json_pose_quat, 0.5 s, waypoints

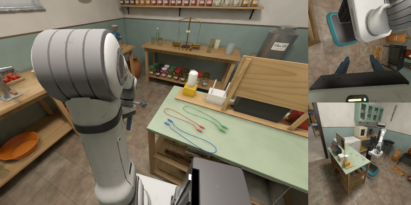R 177 -244 1001, -2 53 -85, 10 85 52, 63. Base. Head -75 40. Camera -54 68 1479, 20 -74 -64, -97 -26 0
{"arm": {"position": [0.177, -0.244, 1.001], "rotation": [0.023, -0.044, -0.961, -0.273], "gripper": 0.063}, "base": [0.000, 0.000, 0.000], "head": [-1.308, 0.700]}

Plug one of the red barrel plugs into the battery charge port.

{"arm": {"position": [0.073, -0.323, 0.977], "rotation": [0.164, -0.115, -0.960, -0.198], "gripper": 0.052}, "head": [-1.305, 0.699]}
